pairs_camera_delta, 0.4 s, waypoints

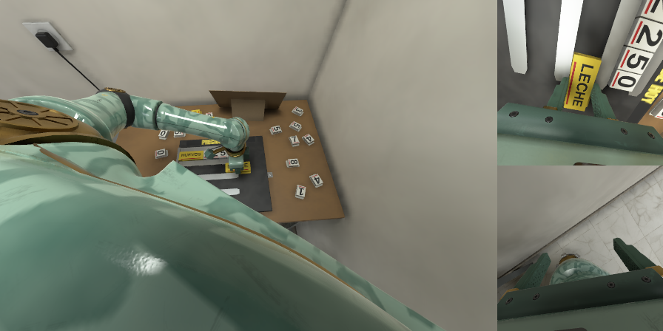R 270 584 659, 32 63 71, -31 78 -55, 110. L -43 2 652, 0 45 89, -7 -89 45, 39. Base. Head 32 63. Camera 1415, 0 -45 -89

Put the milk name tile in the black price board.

L: position x=-63 y=+3 z=-2 rotation rx=-0.1 ry=+0.0 rz=-0.1 grip=+24 | base forward=+0 left=+0 turn_left=+0.0
